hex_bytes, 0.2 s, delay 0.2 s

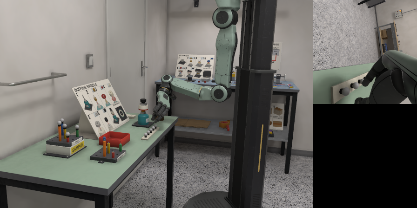R 0 456 1749, -55 81 -20, 32 -1 -95, 17, tips 19 31 148, 20 81 150, 8 52 90, -13 48 80. Base. Camera 523, 0 21 98, 100 -2 0

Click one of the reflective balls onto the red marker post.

800800800800800800D9C800800800800800800800800800800800800800800800
